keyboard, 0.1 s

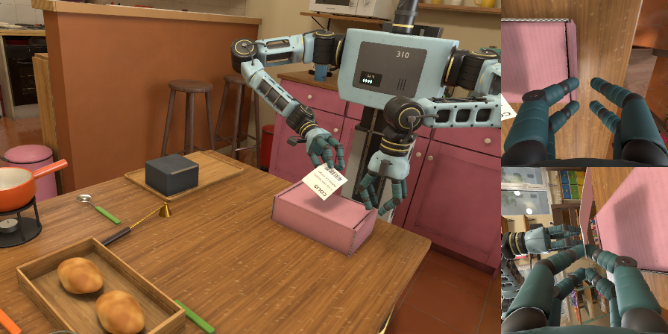R 264 357 892, 37 31 -88, -12 95 29, 0, tips 18 -4 130, 19 5 131, -19 6 130, -19 -4 130. L 342 387 746, 0 100 0, 79 0 -61, 13, tips 18 15 131, 19 -15 131, -19 -15 131, -19 15 131. Base. Camera 521, 4 39 92, 100 -10 0

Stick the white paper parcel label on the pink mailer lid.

-
